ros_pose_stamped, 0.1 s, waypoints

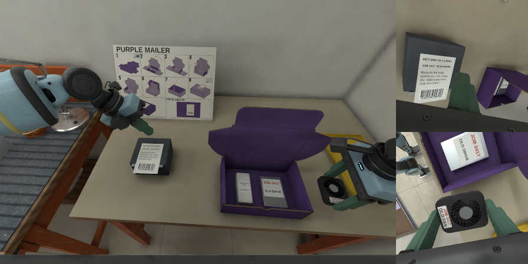R 342 -337 143, 2 11 -99, 98 -21 0, 71. L 522 152 161, 7 -51 -86, -1 -86 51, 0. Base. Head 0 49. Camera 171 0 553, 66 0 -75, 0 -100 0
right_pose: {position: {x: 0.3421, y: -0.3371, z: 0.1426}, orientation: {x: -0.776, y: -0.628, z: -0.043, w: 0.038}}
right_gripper: {position: 0.0710}
left_pose: {position: {x: 0.5219, y: 0.1520, z: 0.1606}, orientation: {x: 0.964, y: 0.004, z: 0.037, w: 0.263}}
left_gripper: {position: 0.0000}
base: {forward: 0.0000, left: 0.0000, turn_left: 0.000}
head: {pan: 0.000, tilt: 0.849}

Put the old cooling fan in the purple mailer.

right_pose: {position: {x: 0.3494, y: -0.3094, z: 0.1379}, orientation: {x: -0.748, y: -0.661, z: -0.044, w: 0.043}}
right_gripper: {position: 0.0652}
left_pose: {position: {x: 0.5227, y: 0.1519, z: 0.1603}, orientation: {x: 0.964, y: 0.002, z: 0.039, w: 0.262}}
base: {forward: -0.0002, left: -0.0002, turn_left: 0.000}
